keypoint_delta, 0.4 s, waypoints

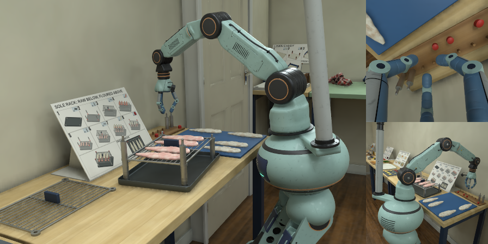R -97 365 1833, 1 100 -1, -100 1 2, 33, tips 0 -25 146, 21 13 146, -21 12 146. Base. Camera 495, -1 23 97, 100 4 0

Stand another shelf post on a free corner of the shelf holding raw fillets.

R494511597503501500494500501t500500500i500500500m500500500 B500500500
